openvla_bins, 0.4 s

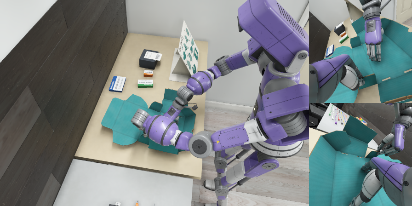R 85 140 1373, -4 66 75, -75 48 -46, 96, tips 15 -11 123, 21 106 124, 4 106 125, -12 107 122. L -47 164 1271, -4 80 60, -5 60 -80, 0, tips 15 -40 123, 17 -51 126, 6 -44 67, -10 -41 59. Base. Camera 1147, 1 -65 -76

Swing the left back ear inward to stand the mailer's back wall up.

128 128 128 127 129 129 230 128 128 128 128 128 128 128 128 128 128 128 128 162 131 125 128 128 128 0 128 129 129 128 128 128 128 128 125 128 127 126 128 128 128
